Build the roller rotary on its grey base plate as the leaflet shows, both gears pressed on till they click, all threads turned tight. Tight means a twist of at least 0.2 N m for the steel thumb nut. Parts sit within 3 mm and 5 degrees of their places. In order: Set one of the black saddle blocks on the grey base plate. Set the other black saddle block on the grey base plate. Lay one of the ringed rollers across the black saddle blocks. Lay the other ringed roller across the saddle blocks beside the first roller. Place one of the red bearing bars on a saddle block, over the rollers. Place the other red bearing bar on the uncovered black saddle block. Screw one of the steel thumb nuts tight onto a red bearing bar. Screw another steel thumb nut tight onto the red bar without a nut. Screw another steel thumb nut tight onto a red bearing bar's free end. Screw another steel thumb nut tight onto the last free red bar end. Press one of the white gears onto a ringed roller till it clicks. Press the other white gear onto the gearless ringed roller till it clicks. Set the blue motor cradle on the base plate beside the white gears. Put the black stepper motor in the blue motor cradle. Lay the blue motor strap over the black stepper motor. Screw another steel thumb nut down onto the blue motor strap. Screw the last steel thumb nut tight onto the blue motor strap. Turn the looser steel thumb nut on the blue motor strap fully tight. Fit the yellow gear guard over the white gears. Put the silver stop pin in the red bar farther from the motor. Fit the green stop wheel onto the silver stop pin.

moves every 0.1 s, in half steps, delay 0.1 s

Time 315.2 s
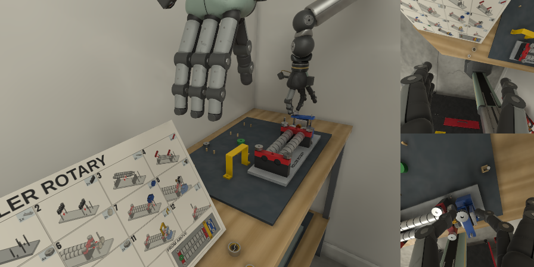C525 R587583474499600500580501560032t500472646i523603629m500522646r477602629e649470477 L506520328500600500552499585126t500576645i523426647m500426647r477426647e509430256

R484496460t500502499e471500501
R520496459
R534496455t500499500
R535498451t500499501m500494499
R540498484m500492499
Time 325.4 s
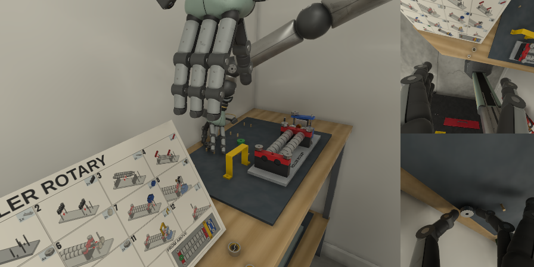C525 R498609463462591485536499407031t500475645i523603629m500524647r477602629e585504445 L506520328500600500552500585126t500576645i523426647m500426647r477426647e509430256

Rt500505500m500494500
Rt500503499i500499501m500495498
Rt500507498i500496504m500488496r500497503
Rt500511496i500494505m500481493r500495504
R505496499t500511496i500494505r500494505
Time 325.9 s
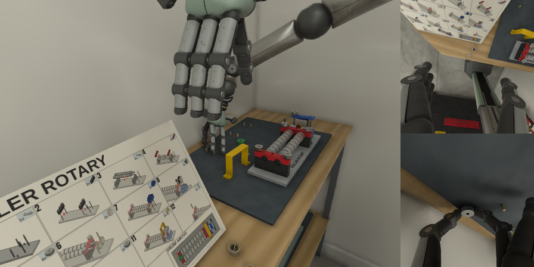C525 R498610463462591485536499407021t500481645i523602630m500519646r477602630e585504445 L506520328500600500552500585126t500576645i523426647m500426647r477426647e509430256

R505484499t500512496i500494505m500481493r500494505
R505466499500498500500t500508497i500494505m500488496r500494505
R514440499504490498500t500505498i500493505m500493498r500493505
R527418498505480496500r500493504
R540402499506468494500m500491497r500493504
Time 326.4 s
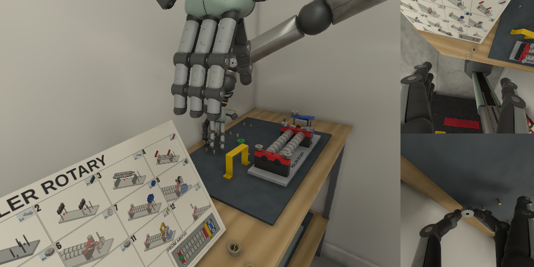C525 R499603463463592485539500408019t500482645i523593638m500518646r477593637e589500451 L506520328500600500552499585126t500576645i523426647m500426647r477426647e509430256

R555392498509456494500i500497502r500493504
R574400498510448492500t500507497i500496503m500489496r500493504
R590414498508442491500t500508497m500487495r500493504
R604444498506438490500t500509497i500498501m500485495r500494503
R618466499503436490500t500510496i500502499m500483493
